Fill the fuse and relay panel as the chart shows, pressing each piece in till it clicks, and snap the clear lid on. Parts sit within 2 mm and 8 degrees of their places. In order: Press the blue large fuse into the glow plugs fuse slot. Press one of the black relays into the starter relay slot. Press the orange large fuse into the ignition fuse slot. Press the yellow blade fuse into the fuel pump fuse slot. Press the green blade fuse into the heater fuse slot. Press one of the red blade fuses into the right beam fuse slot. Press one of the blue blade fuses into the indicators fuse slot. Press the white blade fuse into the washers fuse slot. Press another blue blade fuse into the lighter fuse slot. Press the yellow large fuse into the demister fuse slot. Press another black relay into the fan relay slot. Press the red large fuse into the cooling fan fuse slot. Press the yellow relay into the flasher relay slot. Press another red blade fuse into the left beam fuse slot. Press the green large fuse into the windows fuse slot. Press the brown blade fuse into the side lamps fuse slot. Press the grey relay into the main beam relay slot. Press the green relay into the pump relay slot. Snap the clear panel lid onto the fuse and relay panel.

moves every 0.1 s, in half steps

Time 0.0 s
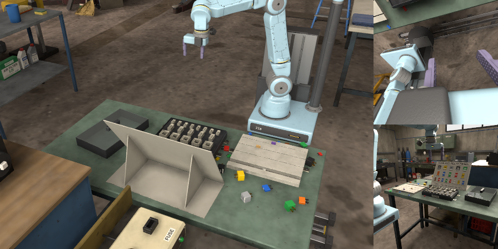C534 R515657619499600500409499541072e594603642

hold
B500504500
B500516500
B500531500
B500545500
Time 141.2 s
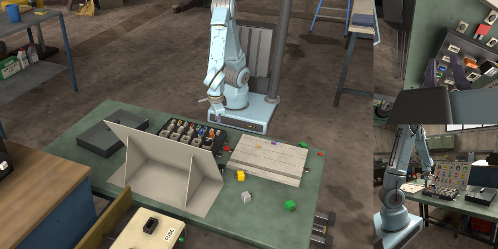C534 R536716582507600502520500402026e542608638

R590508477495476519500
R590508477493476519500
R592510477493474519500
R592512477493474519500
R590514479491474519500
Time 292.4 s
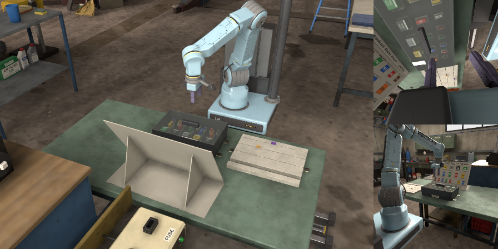C534 R506691579501600499541500591060e569611622

hold
hold
hold
hold
hold
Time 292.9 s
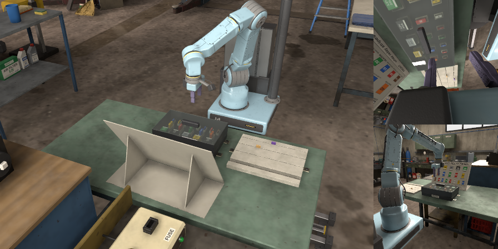C534 R506691579501600499541500591060e569611622

done
